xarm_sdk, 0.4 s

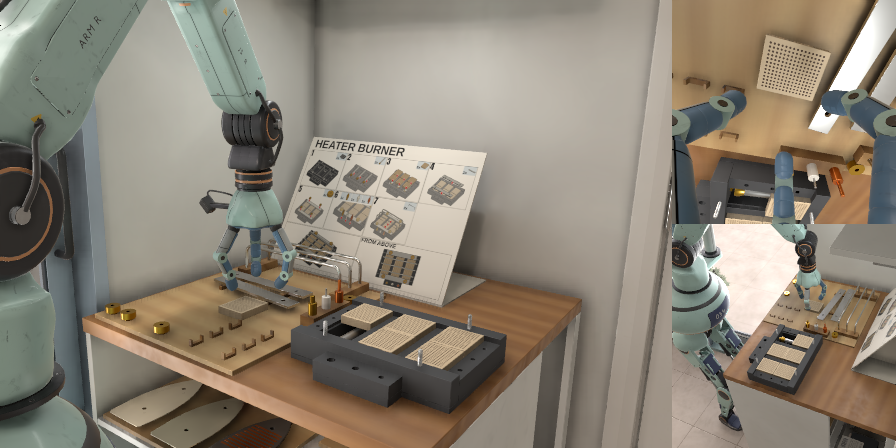R 451 115 77, 1 0 -100, 96 -26 1, 69, tips 0 -43 147, 37 21 147, -36 21 146. Base. Camera -246 -577 405, 77 59 -24, 61 -79 2
arm.set_servo_cartesian([450.9, 115.3, 77.0, 179.4, 0.0, 74.8])
arm.set_gripper_position(415)
arm.move_thumb(0.0, -43.1, 146.6)
arm.move_index(37.2, 21.4, 146.5)
arm.move_middle(-36.5, 21.1, 146.3)
base.move(0.0, 0.0, 0.0)

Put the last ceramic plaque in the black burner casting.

arm.set_servo_cartesian([450.7, 147.0, 56.1, 179.7, -0.3, 90.0])
arm.move_index(37.5, 21.6, 146.6)
arm.move_middle(-36.0, 20.8, 146.2)
base.move(0.1, 0.0, 0.0)
